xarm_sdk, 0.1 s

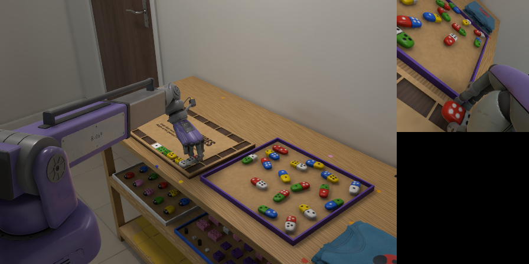R 661 200 59, 0 0 -100, -8 -100 0, 24, tips 15 25 122, 24 64 123, 6 64 123, -8 28 64, -17 31 57. Base. Camera -158 -793 883, 56 67 -49, 74 -67 -6
arm.set_servo_cartesian([661.0, 200.2, 58.9, 179.9, -0.1, -4.6])
arm.set_gripper_position(219)
arm.move_thumb(14.8, 25.2, 122.1)
arm.move_index(23.6, 64.1, 123.1)
arm.move_middle(6.3, 64.3, 123.0)
arm.move_ring(-7.6, 28.3, 64.3)
arm.move_little(-16.8, 30.8, 56.8)
base.move(0.0, 0.0, 0.0)

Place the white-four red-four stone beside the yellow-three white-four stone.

arm.set_servo_cartesian([659.6, 200.3, 48.9, 179.9, -0.1, -4.6])
arm.set_gripper_position(82)
arm.move_thumb(16.1, 38.5, 118.7)
arm.move_index(22.8, 58.2, 122.0)
arm.move_middle(5.5, 57.0, 120.8)
arm.move_ring(-7.8, 28.4, 62.4)
arm.move_little(-16.1, 30.9, 57.8)
